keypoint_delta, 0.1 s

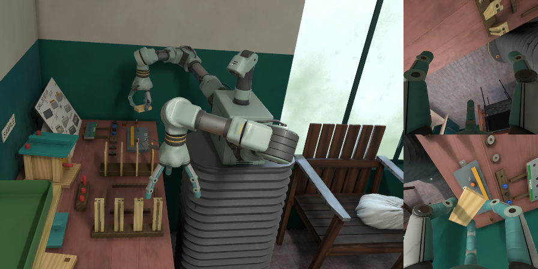R -214 735 1748, 0 100 0, -67 0 74, 50, tips 0 -36 147, 26 17 146, -26 17 146. L -23 657 974, 0 100 0, -18 0 98, 142, tips 0 82 147, 71 -41 147, -71 -41 147. Base. Camera 946, 5 44 90, 99 -10 0

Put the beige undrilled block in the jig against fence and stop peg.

R501504502496500518503500481t500505499i499497499m501498499 L500500500500500500500500500 B500500500
